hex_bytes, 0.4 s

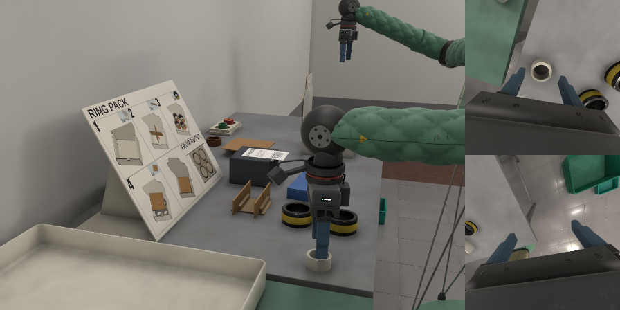R 487 207 2097, 0 100 0, 41 0 91, 110. L 162 409 792, 0 100 0, 8 0 100, 67. Base. Camera 457, 0 29 96, 100 -1 0

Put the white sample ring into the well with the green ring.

8008008008008008000008017F89177FA7FA800798800800800
